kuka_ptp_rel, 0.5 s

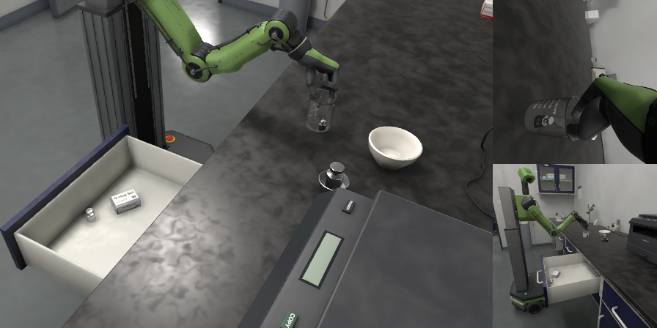R joints 31 -6 102 -84 -56, 642 -137 296, 40 -41 -82, 71 70 0, 7, tips 15 31 124, 15 61 126, 7 45 63, -10 43 57. Torso joints 633. Camera 867 -1163 981, -29 69 -67, 90 44 7

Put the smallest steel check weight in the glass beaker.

PTP_REL {A1 2.95, A2 0.26, A3 1.96, A4 -4.74, A5 1.19}
GRIP(25.5)
SET_thumb({thumb_x -0.5, thumb_y -13.9, thumb_z -0.3})
SET_index({index_x -0.5, index_y 13.7, index_z -0.2})
SET_middle({middle_x 0.0, middle_y 0.1, middle_z 2.0})
SET_ring({ring_x 0.0, ring_y -2.0, ring_z 3.9})
